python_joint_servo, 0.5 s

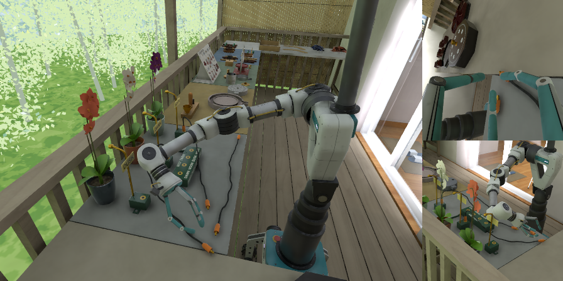R joints 82 -11 -95 37 -42 92 -104, 439 298 86, -72 41 -55, 45 -33 -83, 34, tips 0 -23 199, 20 11 199, -20 12 200. Torso joints 253. Base. Camera 317 805 757, 15 -83 -54, -98 -20 4
arm.servo_j([1.436, -0.194, -1.664, 0.638, -0.738, 1.600, -1.808])
arm.gripper.move(0.034)
arm.move_thumb(0.000, -0.023, 0.199)
arm.move_index(0.020, 0.011, 0.199)
arm.move_middle(-0.020, 0.012, 0.200)
torso.move(0.253)
base.move(0.000, 0.000, 0.000)

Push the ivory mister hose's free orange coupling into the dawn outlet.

arm.servo_j([1.399, -0.282, -1.709, 0.511, -0.777, 1.636, -1.968])
arm.move_thumb(0.000, -0.024, 0.199)
arm.move_index(0.021, 0.011, 0.199)
